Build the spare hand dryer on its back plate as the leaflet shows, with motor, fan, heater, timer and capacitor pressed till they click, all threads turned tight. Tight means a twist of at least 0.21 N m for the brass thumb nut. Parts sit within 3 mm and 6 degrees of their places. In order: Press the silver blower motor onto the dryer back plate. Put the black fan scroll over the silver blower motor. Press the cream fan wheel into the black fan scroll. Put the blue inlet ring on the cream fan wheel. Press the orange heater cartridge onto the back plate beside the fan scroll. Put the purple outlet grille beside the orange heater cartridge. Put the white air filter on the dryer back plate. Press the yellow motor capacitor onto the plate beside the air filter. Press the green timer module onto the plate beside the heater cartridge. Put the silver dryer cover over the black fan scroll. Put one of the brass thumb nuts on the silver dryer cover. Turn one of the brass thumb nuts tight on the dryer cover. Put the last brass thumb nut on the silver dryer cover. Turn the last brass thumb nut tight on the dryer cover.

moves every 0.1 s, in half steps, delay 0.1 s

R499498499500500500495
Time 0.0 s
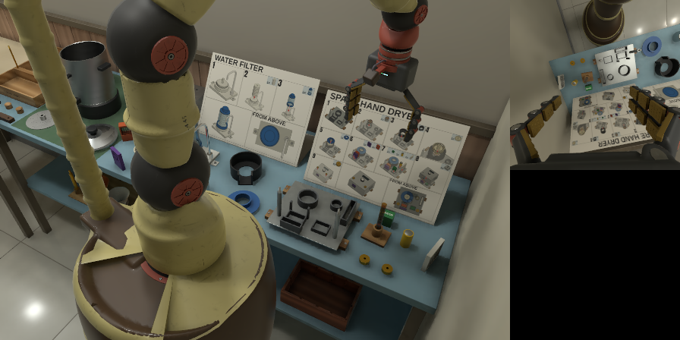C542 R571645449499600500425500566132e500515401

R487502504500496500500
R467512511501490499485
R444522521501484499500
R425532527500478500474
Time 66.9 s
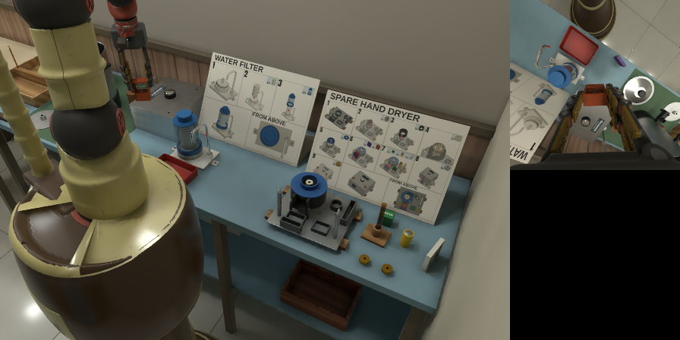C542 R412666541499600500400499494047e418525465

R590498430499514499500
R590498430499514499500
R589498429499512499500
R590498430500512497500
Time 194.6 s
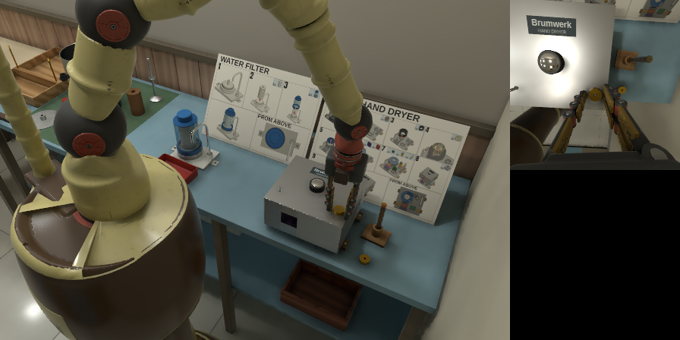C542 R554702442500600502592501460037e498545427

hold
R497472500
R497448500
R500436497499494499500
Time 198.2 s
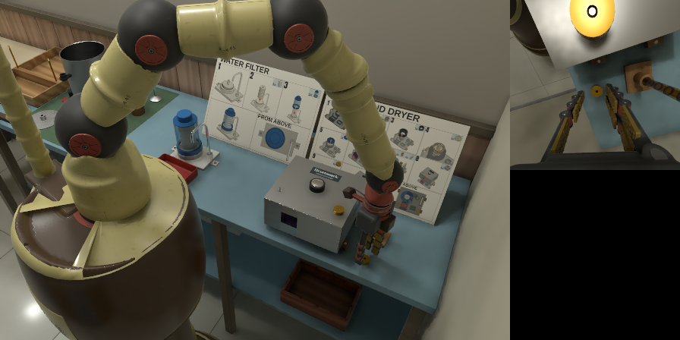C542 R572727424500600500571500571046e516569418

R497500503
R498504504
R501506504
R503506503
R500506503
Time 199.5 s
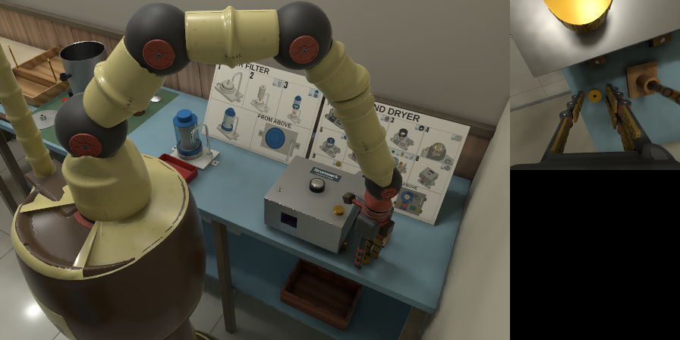C542 R573734425500600500571500571046e518574419

R497496500500498500470
hold
hold
hold
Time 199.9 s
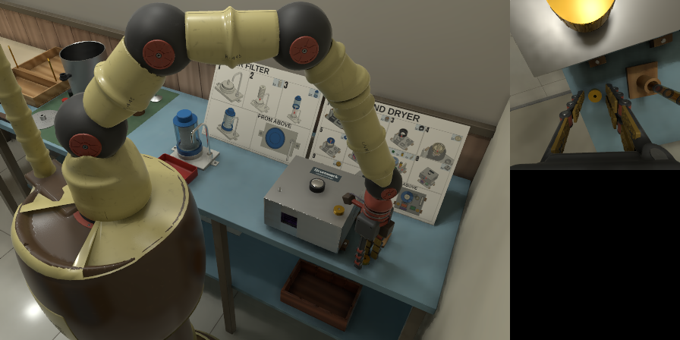C542 R573734425500600500570500571045e518574419

hold
hold
hold
hold
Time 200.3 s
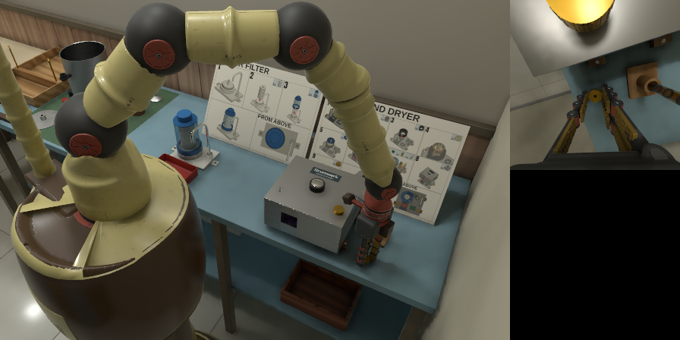C542 R573734425500600500570500571027e518574419

hold
hold
hold
hold
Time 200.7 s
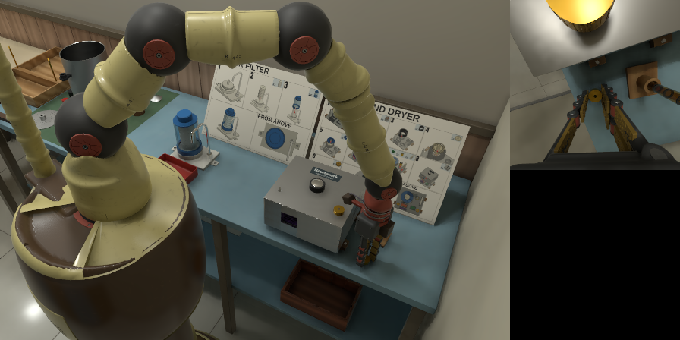C542 R573734425500600500570500571026e518574419

R497472500
R497444500
R497416500
R496404498
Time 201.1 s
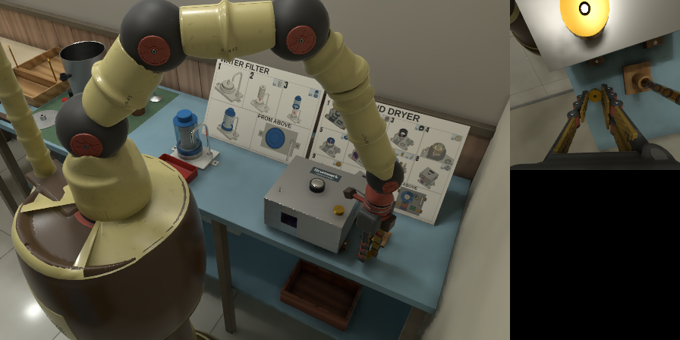C542 R572724425500600500570500571026e515566419

R497394500
R496394501
R493402504499496501500
R487414509499492501500
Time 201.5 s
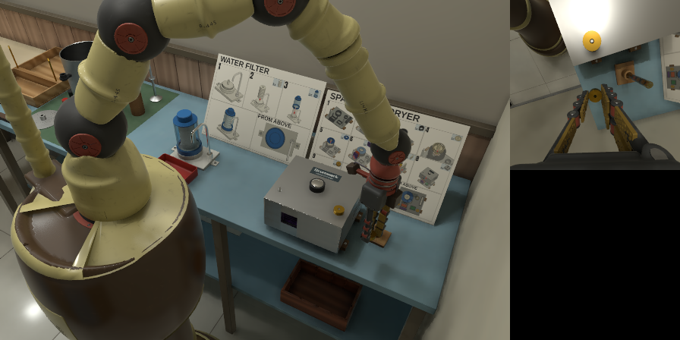C542 R572703425501600500569500572026e506551418

R476430516500486500500
R468444521501480501500
R459460526501474501500
R453472531499470501500
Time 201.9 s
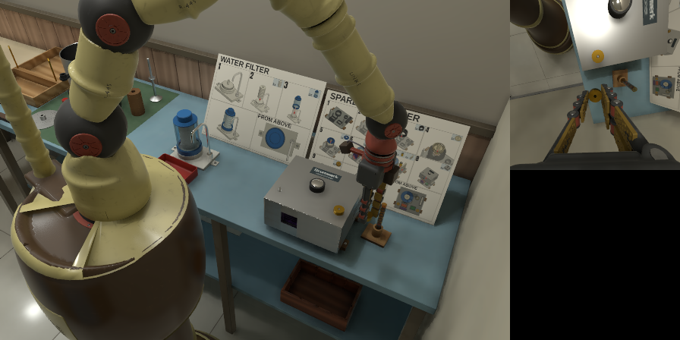C542 R566691429501600500558499581026e498541420

R446484535499468501500
R444488536500466500500
R443490538501464501500
R443490538501462501500
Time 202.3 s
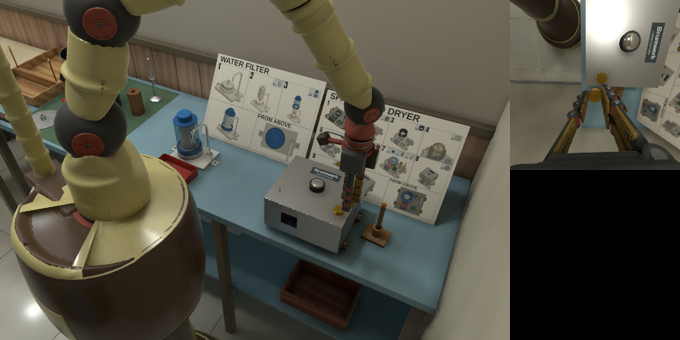C542 R556689436501600500539500592026e493537423

R443490538500464500500
R441490536500464500500
R441490536501464501500
R443490538501464501500
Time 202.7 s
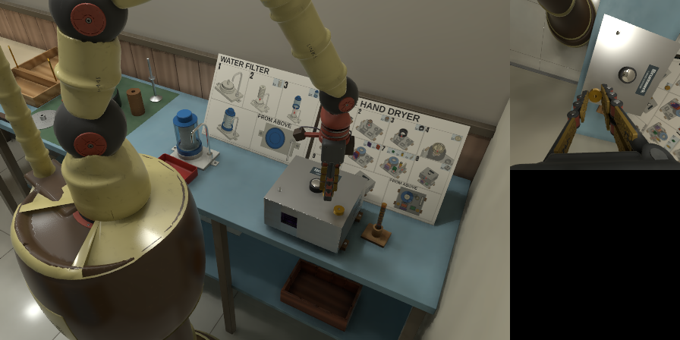C542 R543687445501600500509500600026e484532428

R443490538501464501500
R443490538500464500500
R443490538500464500500
R443490538501464501500
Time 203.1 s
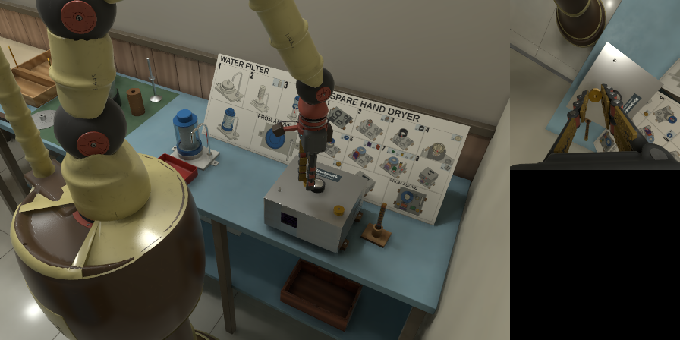C542 R531686453501600500482500598026e477529432

R443490538501464501500
R444490536501464501500
R451496533500468500500
R456506526500474500500
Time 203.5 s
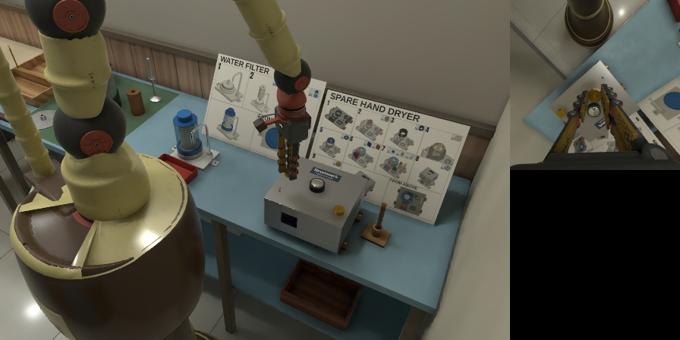C542 R520685461501600500458500591026e470526435

R472522517501484501500
R485536508501492501500
R496542501
R499538499
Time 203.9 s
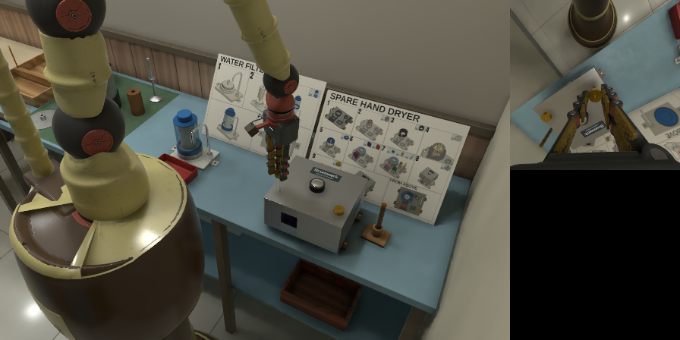C542 R516691464500600500450500587026e472529438

R499524499
R497514497
hold
R496498498
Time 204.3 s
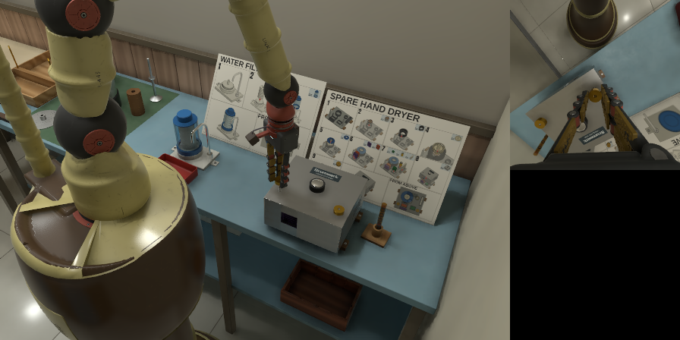C542 R516696464500600500451500587026e476533440

hold
R499498499
hold
hold
hold
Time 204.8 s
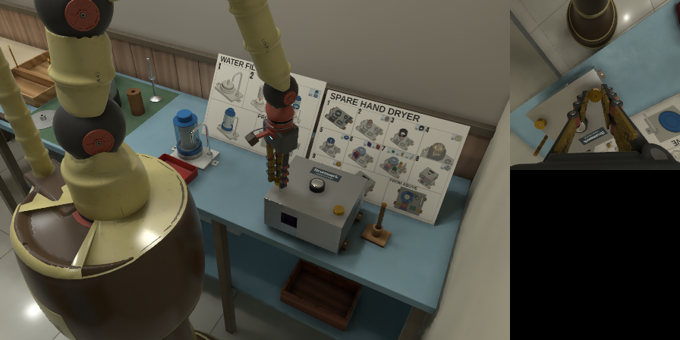C542 R516697464500600500451500587026e476533440

R500496497
hold
hold
R499498499
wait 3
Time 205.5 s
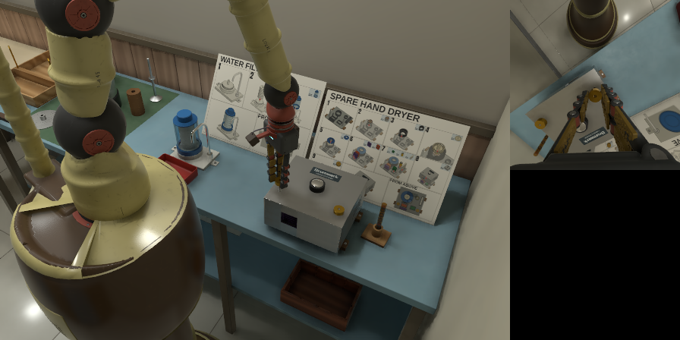C542 R516697463500600500451500587026e476533440

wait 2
R497498497
R496500496
R496502496
R497504497
R499508499
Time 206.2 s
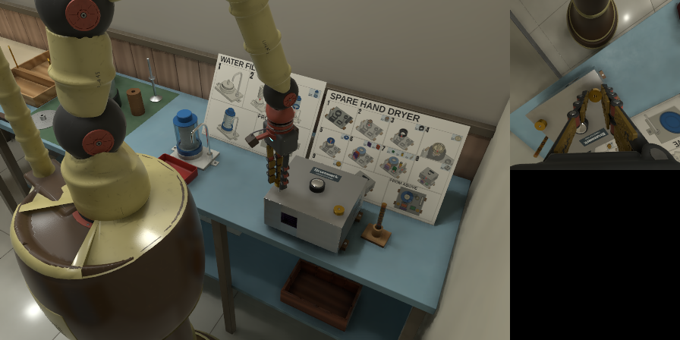C542 R516697463500600500451500587026e476533440

R499510499
R499508499
R499508499
R499508499
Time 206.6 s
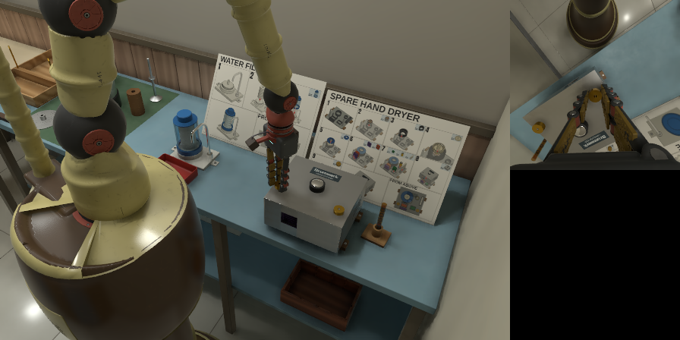C542 R516700463500600500451500587026e478535441

R499508499
R499508499
R497508497
R499496499
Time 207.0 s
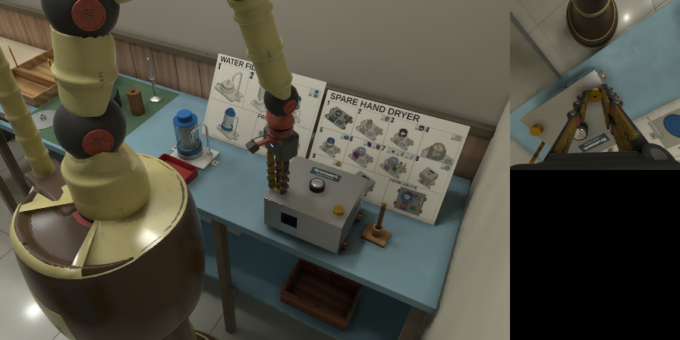C542 R516702463500600500451500587026e479537442

hold
hold
hold
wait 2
R497496497500540500500
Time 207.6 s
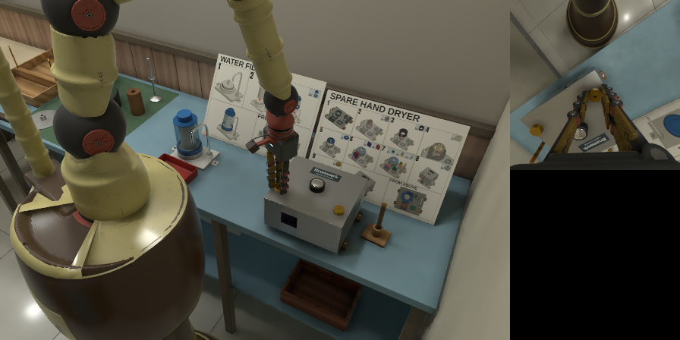C542 R516702463500600500451500587026e479537442

R497496497500580500500
R497496497500596500500
R497496497501598501500
R497496497501600501500
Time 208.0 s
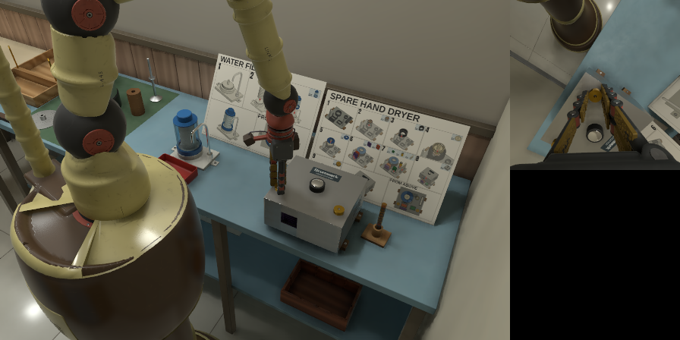C542 R516702463500600500504500600026e479537442

R497496497501600501500
R497496497501598499500
R497496497501598499500
R497496497503600500500
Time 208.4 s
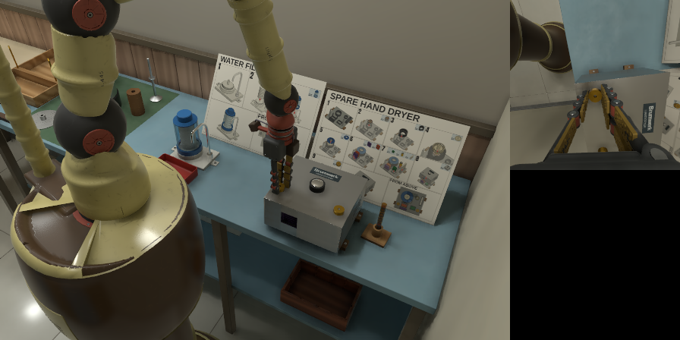C542 R516702463500600500570500572026e479537442

R497496497503600500500
R499496496500598500500
R497496497500598500500
R497496497500600500500
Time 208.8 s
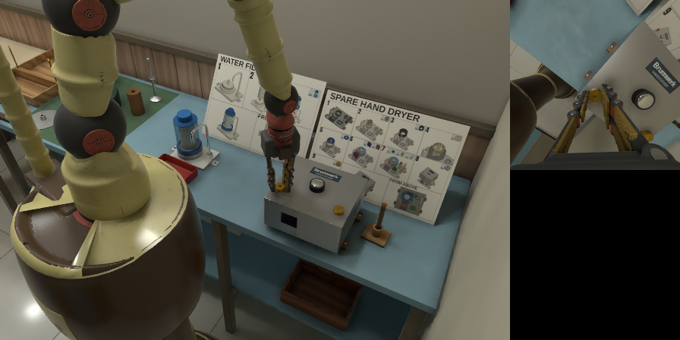C542 R516702463500600501600500506026e479537442

R499496496501600501510
R497496494501598501500
R496496496500592500500
R496496496500558500500
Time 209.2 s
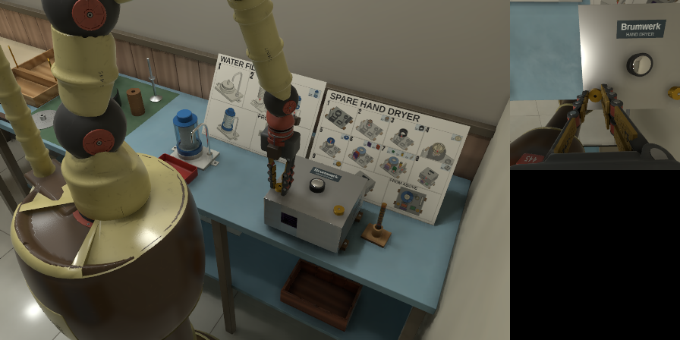C542 R516702463500600501584500445026e479536442

hold
R499496499500504500500
R500498500
hold
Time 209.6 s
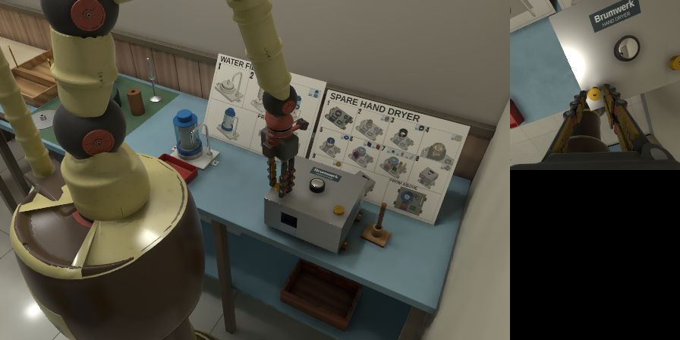C542 R516702463501600501566500425036e479536442

hold
hold
hold
hold
hold
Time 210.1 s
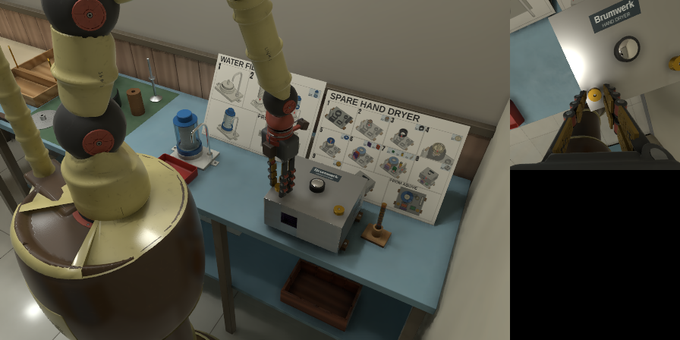C542 R516702463501600501566500425036e479536442

R499498499500454500500
R499498499499406501500
R499496499497388500500
R497496500499388499500
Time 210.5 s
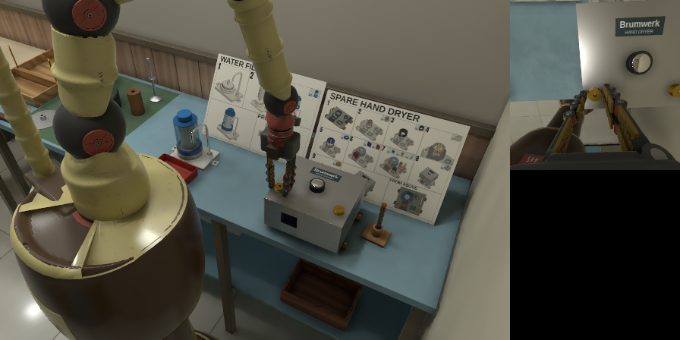C542 R516702463500600500595500470036e479537442

R497496500500388500500
R497498497500388500500
R499498499499388499500
R499498499499388499500
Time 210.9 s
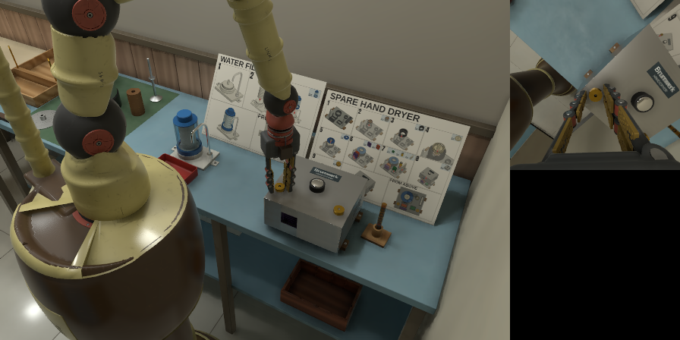C542 R516702463500600500586500551036e479537442

R499496499499388499500
R499496499499388499500
R499496499499388499500
R499498499497388500500
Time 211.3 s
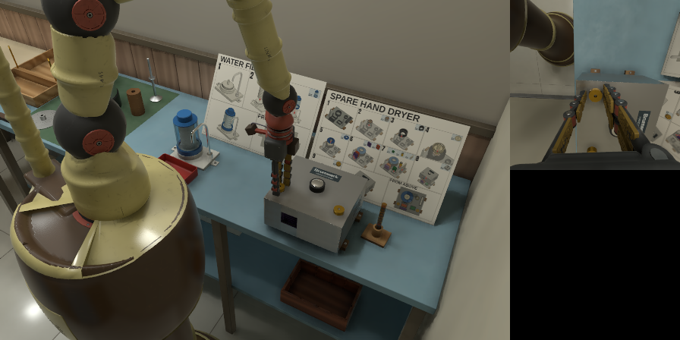C542 R516702463501600500521499598036e479536442

R499498499497388500500
R499498499500388500500
R499496499500388500500
R499496499499388499500
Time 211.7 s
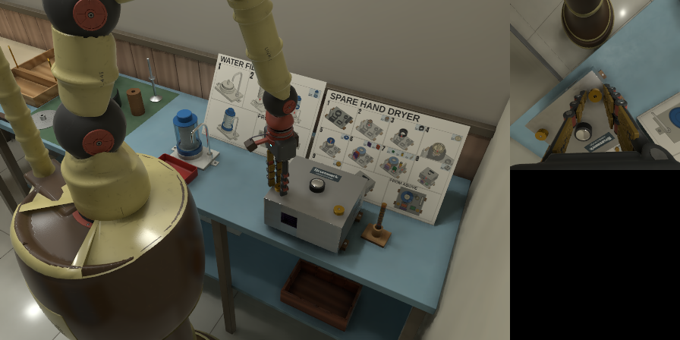C542 R516702463501600501450500587036e479536442

R499496499499388499500
R496498498499388499500
R499498499499388499500
R499496499499386499500
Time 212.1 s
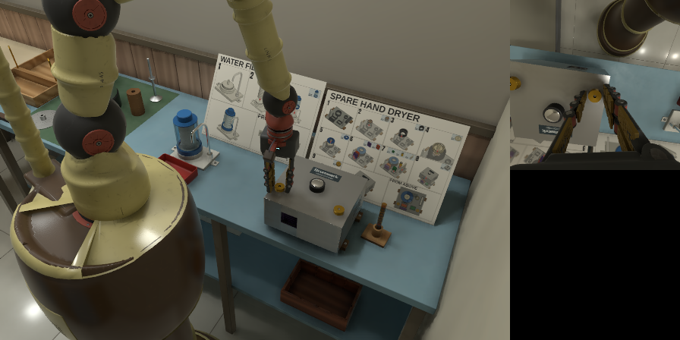C542 R516702463501600501402501522036e479536442

R499496499499388499500
R499498499499388499500
R499498499499388499500
R497496500499388499500
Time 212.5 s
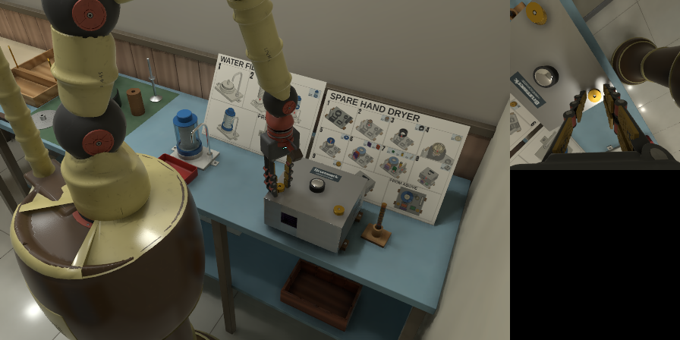C542 R516702463501600501418501442036e479536442

R497496500499388499500
R499498499499388499481
R499498499499388499500
R499498499497394500500
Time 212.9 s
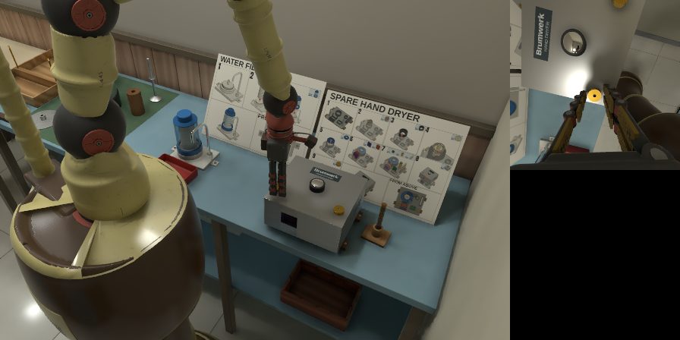C542 R516702463501600501488501401036e479536442

R499496499500434500500
R499496499500476500500
hold
R496498498
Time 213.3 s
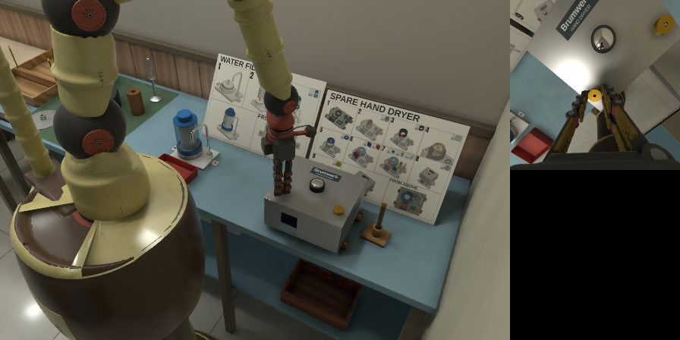C542 R516702463500600501528500404027e479537442

hold
hold
R497498497500544500500
R497498497501588501500
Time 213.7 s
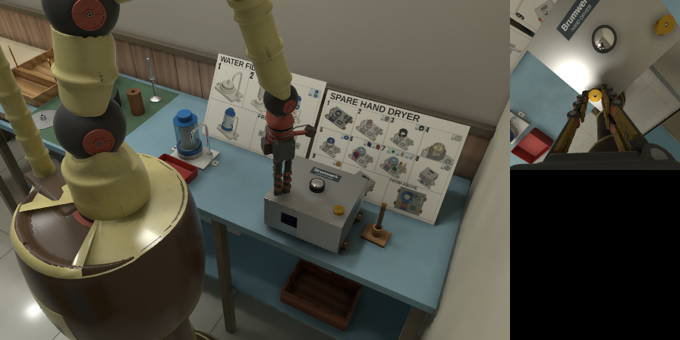C542 R516702463501600501516500401026e479536442

R497498497501604501500
R496498496501606501500
R496498496501606501500
R496498496501606501500
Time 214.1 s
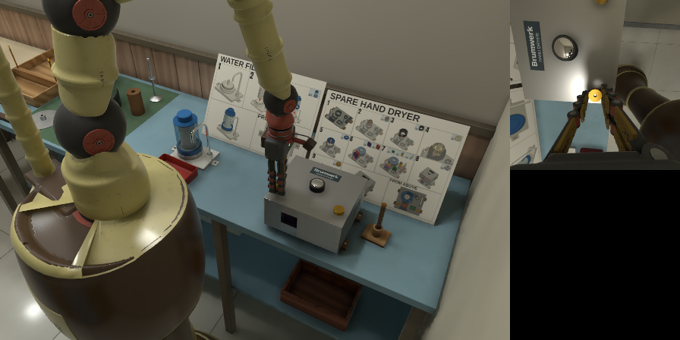C542 R516702463500600500451500413026e479536442

R496498496503606500500
R496498496503608500500
R496498496501608501500
R496498496501606501500
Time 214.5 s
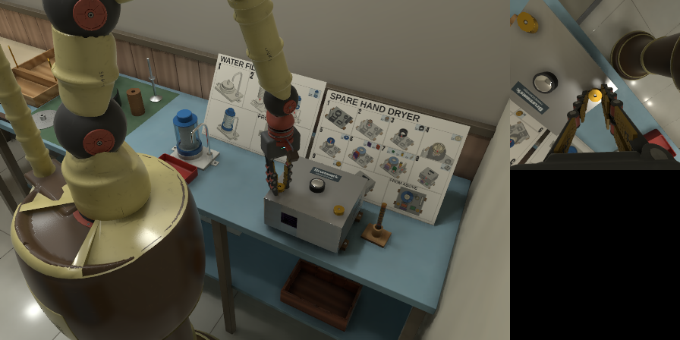C542 R516702463500600501404501473026e479536442

R496498496501606501500
R496498496501606501500
R495498497501606501500
R495498497501606501500
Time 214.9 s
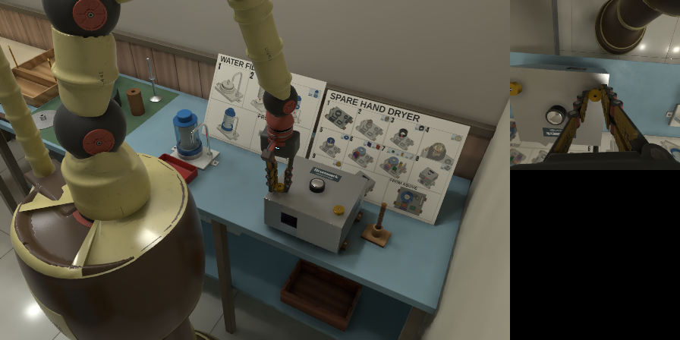C542 R516702463501600501417501556026e479536442

R496496498501606501500
R496496498503606503500
R496496498503608503500
R497498497503608503500
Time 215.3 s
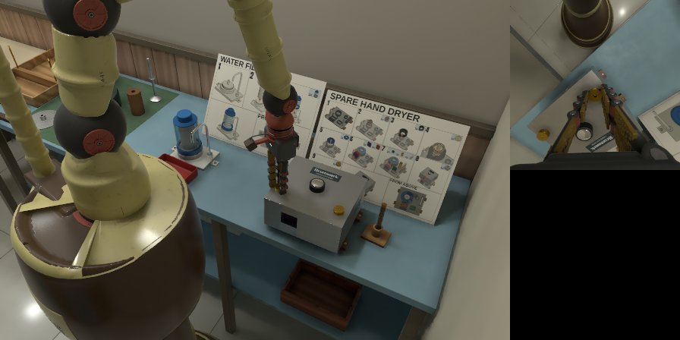C542 R516702463501600500471500596026e479536442

R496498498501606501500
R496498498503606500500
R496496498503606500500
R497496497503606500500
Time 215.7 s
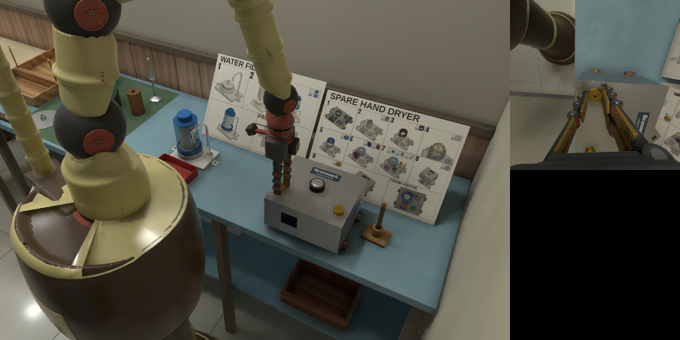C542 R516702463500600500555500583026e480536442

R497496497503606500500
R497496497503606500500
R497496497503606500500
R497496497501606501500
